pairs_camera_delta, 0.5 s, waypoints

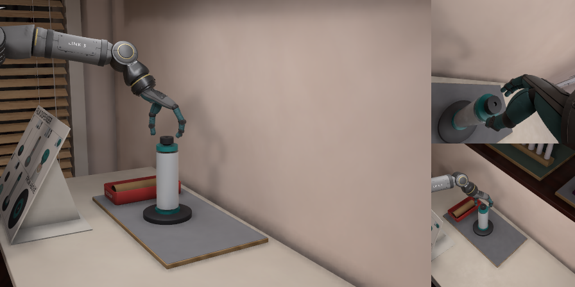R -126 -30 1214, 0 97 22, 96 6 -27, 58, tips 12 4 104, 18 75 105, 3 75 105. Base. Camera 1241, 1 -98 -22

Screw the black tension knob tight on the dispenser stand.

position x=-62 y=-78 z=-58 rotation rx=+5.5 ry=-10.4 rz=-15.3 grip=+22 thumb thumb_x=+0 thumb_y=-15 thumb_z=-1 index index_x=+0 index_y=+14 index_z=-1 middle middle_x=+0 middle_y=+15 middle_z=+0 | base forward=+0 left=+0 turn_left=+0.0
